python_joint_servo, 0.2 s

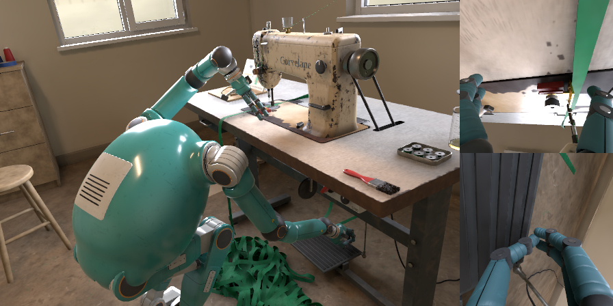R joints 65 19 21 50 0 -23 -2, 728 -389 110, 71 -18 -68, 70 2 72, 0, tips 0 -4 145, 12 4 146, -12 6 146. L joints 165 30 -58 99 97 -99 -16, 434 -151 777, 34 -31 -89, 59 80 -5, 126, tips 0 89 137, 12 -88 138, -12 -88 138. Torso joints 5. Base. Camera -509 -930 1150, 65 65 -40, 67 -73 -11
right.servo_j([1.140, 0.336, 0.370, 0.866, 0.005, -0.404, -0.035])
right.gripper.move(0.000)
right.move_thumb(0.000, -0.004, 0.145)
right.move_index(0.012, 0.004, 0.146)
right.move_middle(-0.012, 0.006, 0.146)
left.servo_j([2.883, 0.520, -1.007, 1.733, 1.689, -1.720, -0.285])
left.gripper.move(0.126)
left.move_thumb(0.000, 0.089, 0.137)
left.move_index(0.012, -0.088, 0.138)
left.move_middle(-0.012, -0.088, 0.138)
torso.move(0.005)
base.move(0.000, 0.000, 0.000)

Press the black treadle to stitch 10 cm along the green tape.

right.move_thumb(0.000, -0.002, 0.144)
right.move_index(0.012, 0.002, 0.146)
right.move_middle(-0.012, 0.005, 0.145)
left.servo_j([2.877, 0.517, -1.011, 1.741, 1.683, -1.715, -0.277])
left.move_index(0.012, -0.088, 0.137)
